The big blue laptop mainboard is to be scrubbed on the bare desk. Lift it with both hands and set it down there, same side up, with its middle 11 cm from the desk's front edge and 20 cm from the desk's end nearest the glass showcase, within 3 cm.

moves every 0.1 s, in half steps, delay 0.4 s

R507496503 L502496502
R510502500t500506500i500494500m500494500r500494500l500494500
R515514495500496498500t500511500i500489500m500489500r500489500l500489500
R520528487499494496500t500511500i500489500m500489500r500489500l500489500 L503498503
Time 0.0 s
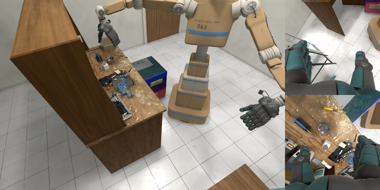C548 R406671578500600501595500469156t500404681i543593684m514593684r486593684l457593684e485597602 L658718387426568498537544582156t500597680i543407683m514407683r486407683l457407683e709659470

R523542476499492494500t500510499i500489500m500489500r500489500l500489500
R531554462500488492500t500509499i500489500m500489500r500489500l500489500
R534562449500486492500t500510499i500489499m500489499r500489499l500489499
R536562439498484492500t500510499i500490499m500490499r500490499l500490499
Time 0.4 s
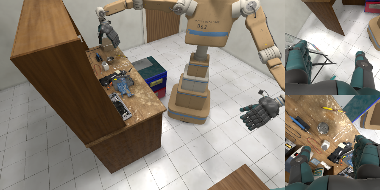C548 R407675576502600500596498471145t500413681i543583684m514583684r486583684l457583684e485600602 L658718387426568498537543582156t500597680i543407683m514407683r486407683l457407683e709658470

R537560428499482494500t500510500i500489500m500489500r500489500l500489500
R538552422499482496500t500511500i500488500m500488500r500488500l500488500
R537544418499482496500t500511500i500495500m500495500r500495500l500495500
R538538414499482496500t500510500i500495500m500495500r500495500l500495500
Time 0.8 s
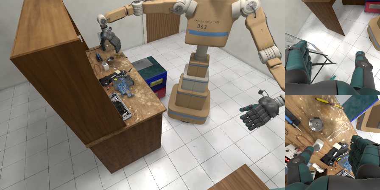C548 R414691564509600501598492483118t500425681i543569683m514569683r486569683l457569683e484612598 L658718387427568498537543582156t500597680i543407683m514407683r486407683l457407683e710659470

R535530410498482498500t500502500i500499500m500499500r500499500l500499500
R537524408498482500500t500508500i500494500m500494500r500494500l500494500
R534518406498482500500t500503500i500498500m500498500r500498500l500498500
R536510406498484500500t500507500i500497500m500497500r500497500l500497500
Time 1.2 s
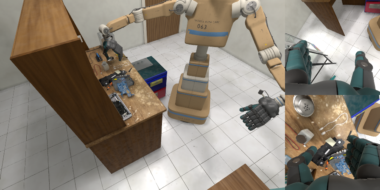C548 R421701545512599502599489497100t500435681i543561684m514561684r486561684l457561684e484625589 L658718387427568498537543582156t500597680i543407683m514407683r486407683l457407683e710659470

R536504404498484502500t500501500i500501500m500501500r500501500l500501500
R538500403497482505500
R538494403497482505500
R539488407497484505500
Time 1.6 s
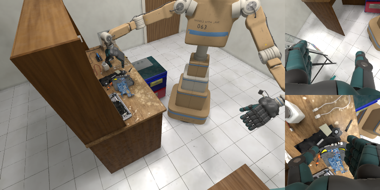C548 R427705526511599502599489508093t500439681i543558684m514558684r486558684l457558684e485634577 L658718387427568498537543582156t500597680i543407683m514407683r486407683l457407683e710659470

R538484405497486507500
R539480409497486507500
R538474412497486507500
R534474423497488507500
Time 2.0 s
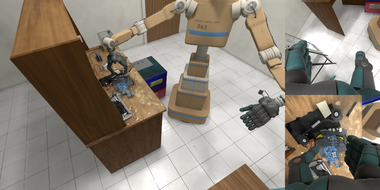C548 R435705505508600502597492521093t500439681i543558684m514558684r486558684l457558684e488639563 L658718387427568498537543582156t500597680i543407683m514407683r486407683l457407683e710659471

R531476438497490505500
R524478454497492505500
R518482469
R513488483498498502500
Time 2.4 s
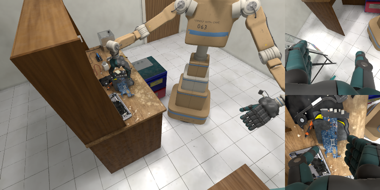C548 R442701485503600502595497531093t500439681i543558684m514558684r486558684l457558684e492642550 L658718386427568498537543582156t500597680i543407683m514407683r486407683l457407683e710659471

L500496502
hold
hold
hold
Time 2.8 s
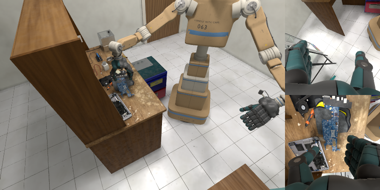C548 R446697477500600500594500535093t500439681i543558684m514558684r486558684l457558684e494642545 L658718386426568498537543582156t500597680i543407683m514407683r486407683l457407683e710659471

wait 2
R505494505
R506492507
hold
L503496503
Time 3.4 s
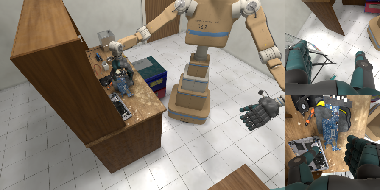C548 R446698477500600500594500535093t500439681i543558684m514558684r486558684l457558684e494642545 L658718386426568498537543582156t500597680i543407683m514407683r486407683l457407683e710659471

hold
hold
R502498502
R502504502e505506485 L503494503e494500491
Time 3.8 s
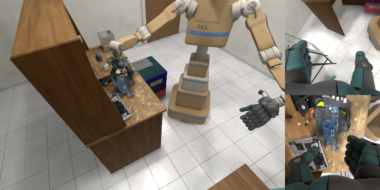C548 R446697478500600500594500535093t500439681i543558684m514558684r486558684l457558684e493642546 L658718386426568498537543582156t500597680i543407683m514407683r486407683l457407683e710659471

R503512503e503514485 Le496510493
R505518503e503522487 Le499518494
R503522503e503526487 Le500522492
R502528502e503532485 Le502526491
R502532502e503536485 Le504530491
R502534502e501538487 L501496504e504530491
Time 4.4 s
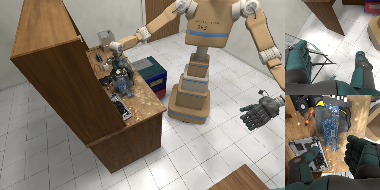C548 R446700478500600500594500535093t500439681i543558684m514558684r486558684l457558684e493645546 L658718386427568498537543582156t500597680i543407683m514407683r486407683l457407683e711662471

R503536503e501540487 Le504530491
R503534503e501538487 Le502528489
R503532503e501536487 Le501526487
R502528502e501532487 Le499522488
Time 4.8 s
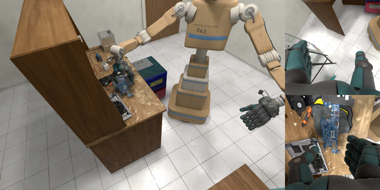C548 R446708478500600500594500535093t500439681i543558684m514558684r486558684l457558684e493653546 L658718387427568498537543582156t500597680i543407683m514407683r486407683l457407683e715669472

R502524502e503528487 L500498502e497520488
R502518502e503522487 Le495516489
R502510502e503514487 L502498502
hold
